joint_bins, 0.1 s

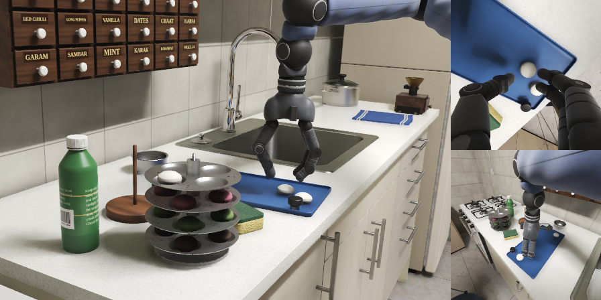R joints -4 103 8 136 -83 11 -51, 452 -517 973, 0 1 -100, -99 -15 0, 42, tips 0 -33 177, 15 31 178, -15 31 178. Torso joints 641. Camera 501 608 1307, 7 -96 -25, -100 -9 4

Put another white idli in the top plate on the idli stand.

129 128 127 128 128 128 128 71 128 128 128 128 128 128 128 128 128 128
